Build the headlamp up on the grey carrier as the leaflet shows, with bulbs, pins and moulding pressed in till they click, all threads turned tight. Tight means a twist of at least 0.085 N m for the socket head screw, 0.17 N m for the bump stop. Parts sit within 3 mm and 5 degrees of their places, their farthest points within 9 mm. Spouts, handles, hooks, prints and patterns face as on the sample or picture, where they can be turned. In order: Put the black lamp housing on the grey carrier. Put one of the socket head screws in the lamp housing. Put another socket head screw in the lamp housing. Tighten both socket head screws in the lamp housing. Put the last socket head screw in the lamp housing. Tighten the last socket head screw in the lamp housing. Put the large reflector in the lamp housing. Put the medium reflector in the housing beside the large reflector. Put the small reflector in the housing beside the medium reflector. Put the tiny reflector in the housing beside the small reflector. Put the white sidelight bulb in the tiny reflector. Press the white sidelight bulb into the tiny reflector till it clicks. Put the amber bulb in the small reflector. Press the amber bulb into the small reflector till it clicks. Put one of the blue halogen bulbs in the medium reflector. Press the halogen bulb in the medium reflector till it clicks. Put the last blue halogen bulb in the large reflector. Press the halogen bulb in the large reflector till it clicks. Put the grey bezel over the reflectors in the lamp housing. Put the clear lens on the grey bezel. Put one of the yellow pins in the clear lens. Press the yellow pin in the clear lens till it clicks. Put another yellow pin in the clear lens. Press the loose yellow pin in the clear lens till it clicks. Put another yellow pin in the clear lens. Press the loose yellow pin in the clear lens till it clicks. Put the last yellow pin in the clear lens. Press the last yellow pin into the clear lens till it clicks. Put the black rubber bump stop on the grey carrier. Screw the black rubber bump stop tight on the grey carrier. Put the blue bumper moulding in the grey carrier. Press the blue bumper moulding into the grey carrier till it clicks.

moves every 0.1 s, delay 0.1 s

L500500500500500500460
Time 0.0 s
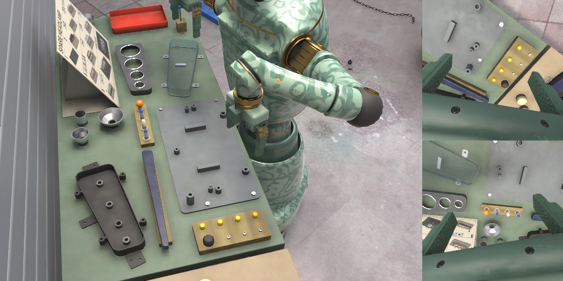C546 R479693554500600500557500418110e444655615 L520713456499600500556501417110e587683454

L493505498500501500460
L481514493500501500460
R500499501 L468524488500502500471
L459531484500503500500
L454535482499503501500
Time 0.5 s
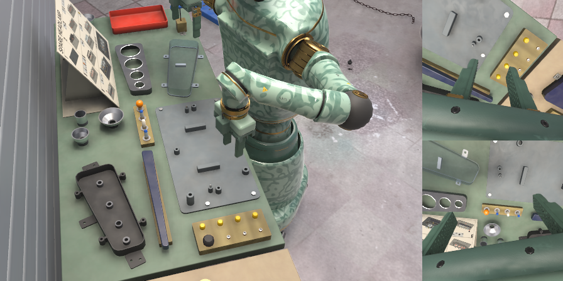C546 R479693555500600500557500418110e444655615 L508722451500600501553501415042e577685452

L452536481499503501500
R501500500 L452536481499503501500
L452536481499503501500
L452536481499504501500
L453536481499504501500
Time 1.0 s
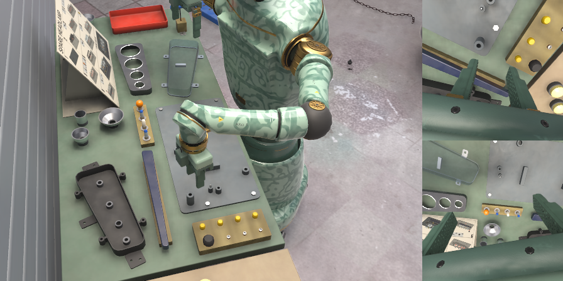C546 R479693554500600500557500418110e444655615 L483741440500600501549500413042e554694452

L459531484499503501500
L468524487499502501500
L480514492
L492506497
hold
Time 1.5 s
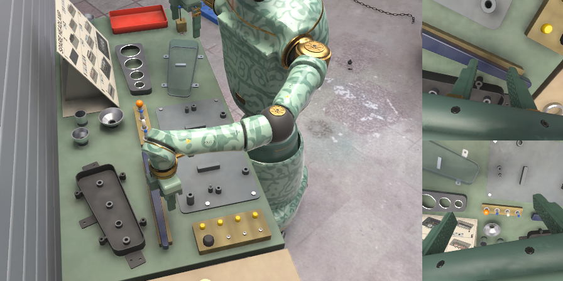C546 R479693554500600500557500418110e444655615 L469752435500600501546501411042e538700457

hold
hold
L500499500
hold
L500498500
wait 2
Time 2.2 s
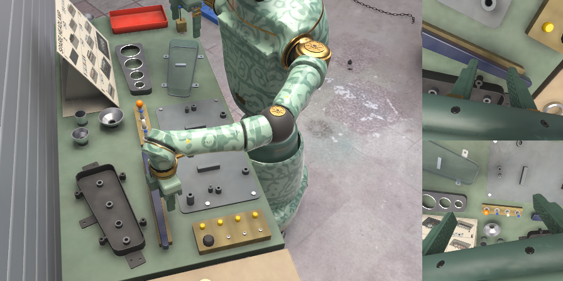C546 R479693554500600500557500418110e444655615 L469751434500600500546500411042e538700457

hold
B500503495
B501510482
B503520464
B505529448
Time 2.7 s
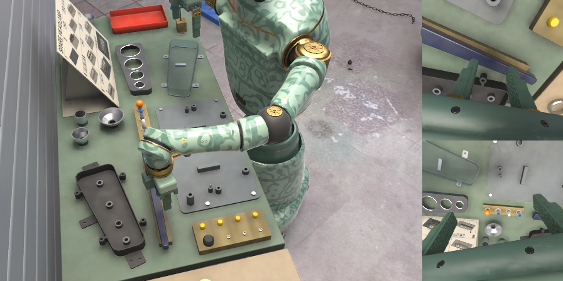C546 R479693555500600500552500415110e447655617 L463751436499600500541500409042e533700454

B506535437
B507538433
B507537434
B506534439
L500499500 B504527451
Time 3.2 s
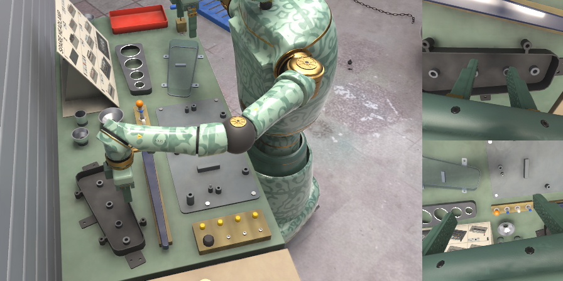C546 R479693556500600500531500405110e463655624 L437751444500600500519500402042e509700446

B503518468
B501508486
hold
hold
hold
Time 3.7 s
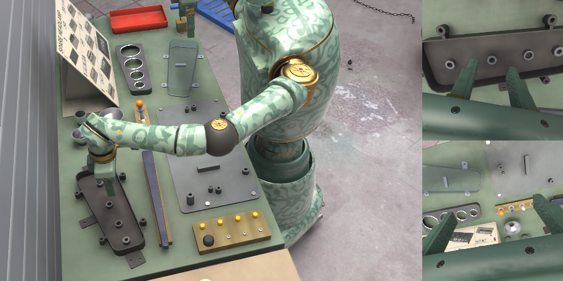C546 R480693556500600500526500403110e467655625 L430751447500600500514500401042e502700445

hold
L495508498
L490515497
L489518497
L491516498
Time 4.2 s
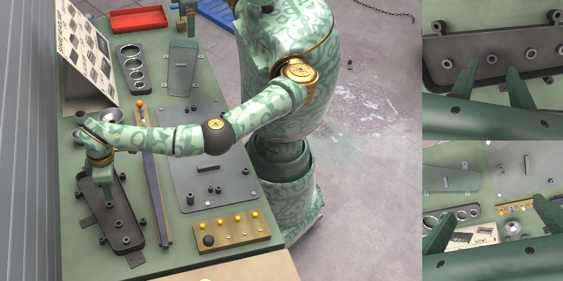C546 R480693556500600500526500403110e467655625 L427756446500600501514501401042e499703448

L495509498
hold
L500499500
hold
L501501500
L501510500
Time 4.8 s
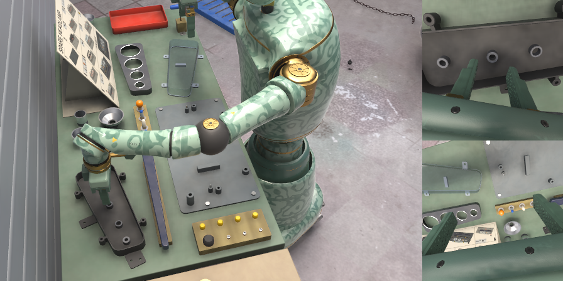C546 R480693556500600500526500403110e467655625 L426759445500600500514500401042e498704450

L501519500
L500524501
L500523501500500501500
L501517501
L501511500
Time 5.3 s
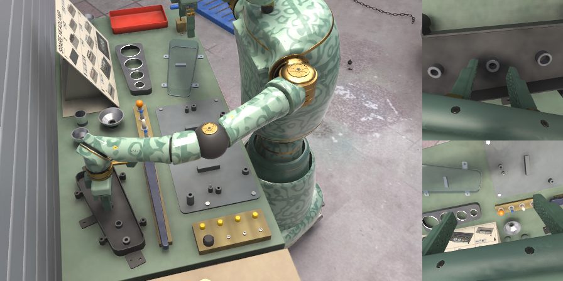C546 R480693556500600500526500403110e467655625 L426769445499600500514501401042e498710450

hold
L500502500
hold
hold
L500499501500500500460
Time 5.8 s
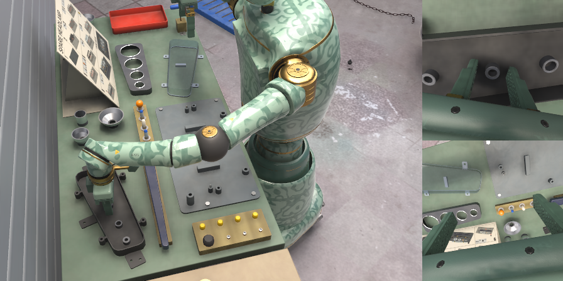C546 R480693556500600500526500403110e467655625 L426771445499600500514501401042e498711450

L500499501500500500460
L501499500500500500460
L501499500
R500500501 L501497500
R497504507500502500500 L500490500
R493510514500505500500 L500481500
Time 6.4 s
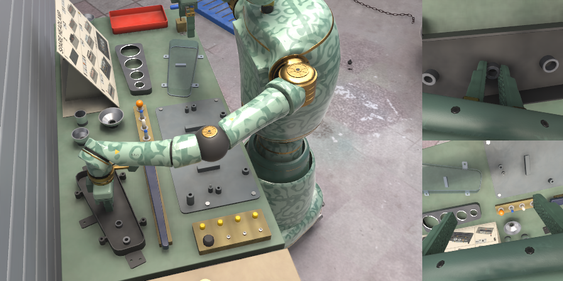C546 R479693557500600500526500403110e466656626 L426771445499600501514501401018e498710450

R488516522500507500500 L500471501500502500500
R484520528500509500500 L502463502500504500500
R482523531500511500500 L508456510500508500500
R482524531500511500500 L515454520500512500500
R482524532500511500500 L523465533500514500500e518480483
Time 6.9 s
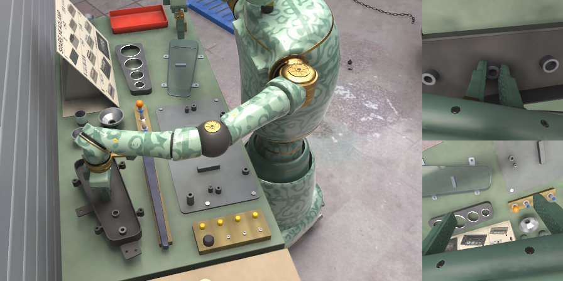C546 R471703569501600500510500401110e464665641 L427754448499600501505501400019e501702446

R482524532501511500500 L530480543500514500500e518486483
R482524532501511500500 L535492549501515499500e517492485
R481524532500511501500 L536497550501515499500
R481524532500511501500 L535498551501514499500
R481524532501511500500 L535499552500514500500
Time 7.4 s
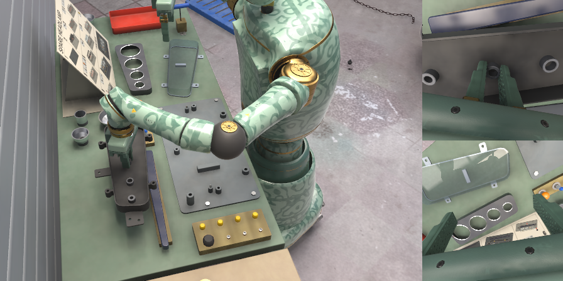C546 R462715584501600500492500400110e466673655 L441747468498600500482500402019e508698440

R482524532501511500500 L536499551500515500500
R482524531500510501500 L536499550501515499500
R483522530500510501500 L536498550501515499500
R484520528500509500500 L534498549500514499500
R487516522501507500500 L528499539500511500500
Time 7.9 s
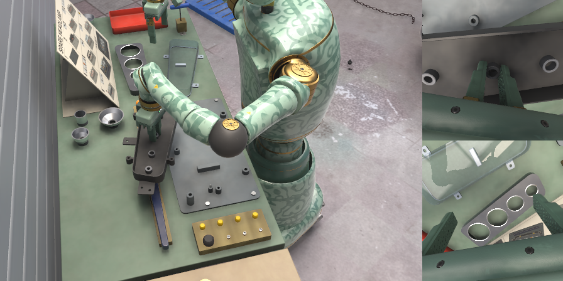C546 R451729601501600500472500404110e473685670 L460747496498600500455499411019e507695442

R491511515501505501500 L520499528501508500500
R496505507 L511499515
R499501502500501500500 L505499506500502499500
hold
L500498500500500500500
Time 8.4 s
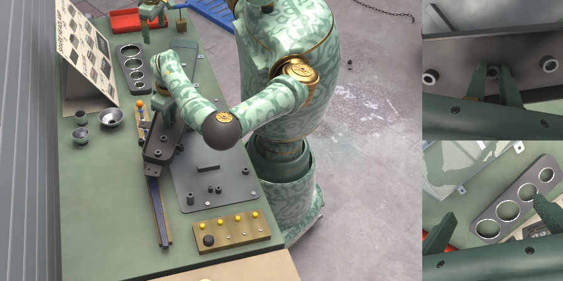C546 R447733606501600500466500406110e475687673 L467747506499600500446500416019e504694444

L501498500
hold
R502498500
hold
hold
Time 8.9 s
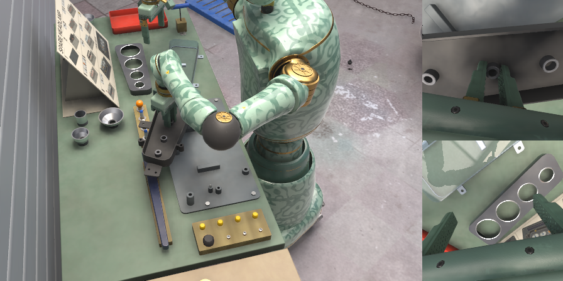C546 R448733606501600500466500406110e475687673 L467747506499600501447500415019e504694444

hold
B500498504
B498491515
B496481531
B495470547
B495463559
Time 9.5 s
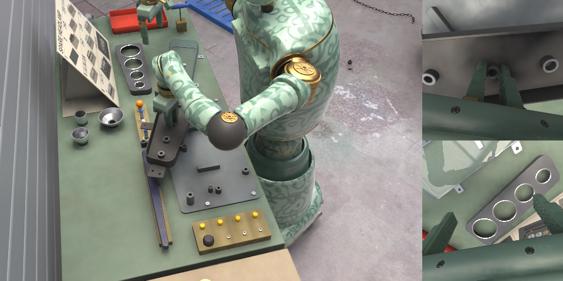C546 R445733604501600500472501404110e466687672 L470747505499600501452500412019e514694447

B495458567
B494455572
B494456571
B494458567
B495464557
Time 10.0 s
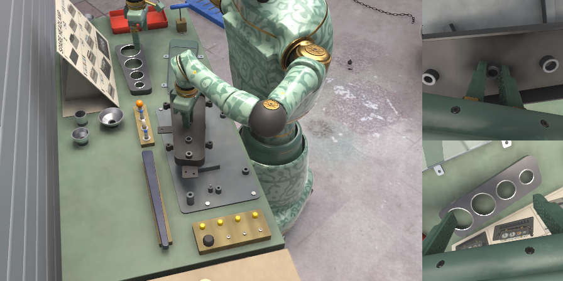C546 R435733596501600500496500400110e438687666 L483747506499600500475500403019e540694459

B496472545
B497483529
B499492513
hold
R501499500
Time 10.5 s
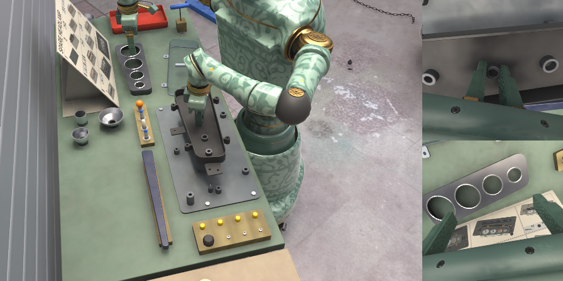C546 R431733591501600501508500400110e428687662 L490747507499600500486500401019e549694466

hold
hold
hold
hold
L501509500
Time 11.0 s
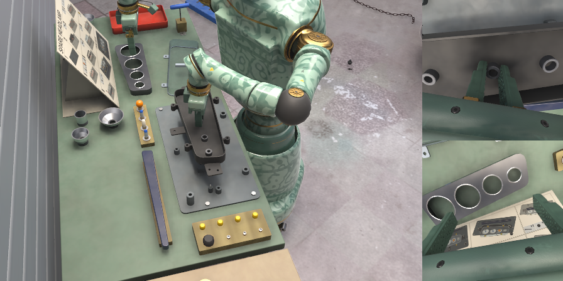C546 R431733591501600500508500400110e428687662 L489747507499600500486500401019e549694466

L502519499
L502523499
L502519499
L502511500
L501503501
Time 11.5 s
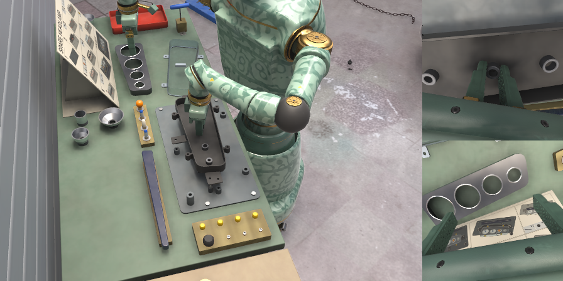C546 R431733591501600500508500400110e428687662 L490757506499600500486500401019e549701465

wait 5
L501498500
hold
hold
L501498501
hold
L501502500
L501509499499500500500
L501513499
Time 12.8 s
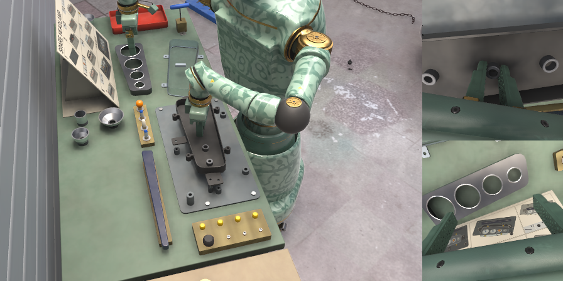C546 R431733591501600500508500400110e428687662 L490759506499600500486500401019e549702465

L500511500
L500508500
L501507500
L501505500
hold
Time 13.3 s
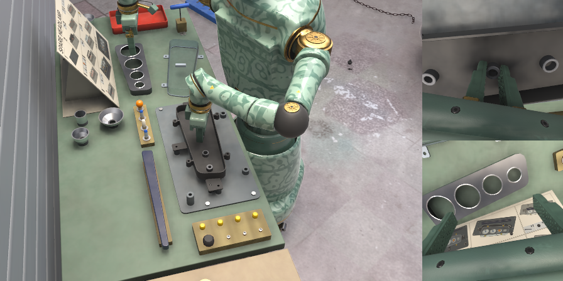C546 R431733591501600500508500400110e428687662 L490764506499600500486499401019e549705465

L500499501
hold
hold
L501500500500500501511
hold
hold
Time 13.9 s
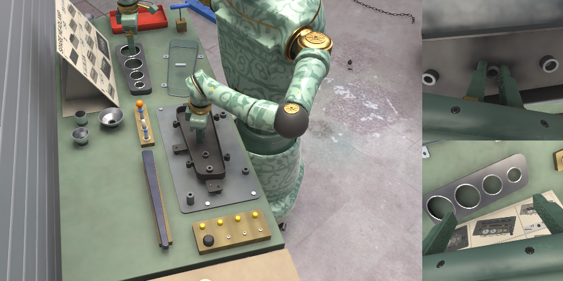C546 R431733591501600500508500400110e428687662 L490765506498600499486499401030e550706465

hold
L500495501
L500486501
L500477500
L501471499
L506471490
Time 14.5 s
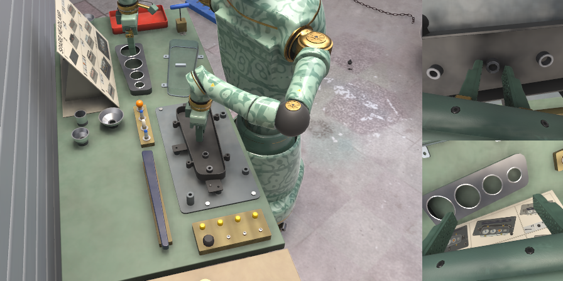C546 R431733591501600500508500400110e428687662 L490759506498600499486499401030e550700465

L514474472
L522482455
L526492446500500499500
L528498443
L528500442
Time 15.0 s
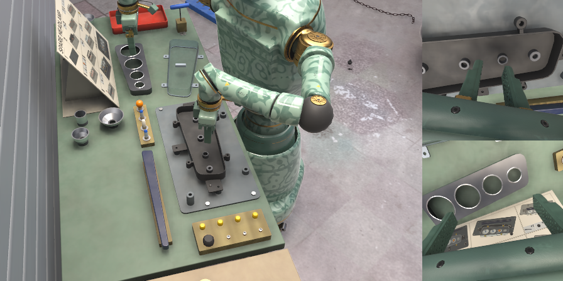C546 R431733591501600500508500400110e428687662 L498749490498600500486500401030e565697462

L529500441
L529500441
L528500442
L528500442
L529500442
